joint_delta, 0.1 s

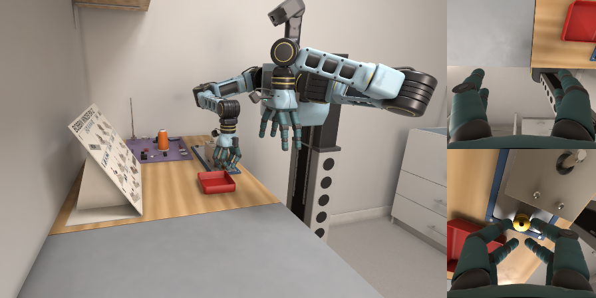R joints 74 10 -94 107 -107 89 75, 323 51 35, 0 0 -100, -92 -38 0, 27, tips 18 -22 130, 19 21 130, -19 13 128, -19 -12 128. L joints 97 103 -75 138 -74 106 -54, 285 361 219, 0 0 -100, 0 -100 0, 112, tips 19 66 131, 19 -66 131, -19 -66 131, -19 66 131. Torso joints 679. Base. Camera 658 1001 406, -30 -91 -29, -95 31 2

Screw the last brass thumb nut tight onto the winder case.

R493498509492496508589499t500502501i500501501m500505503r500495503 B500500500
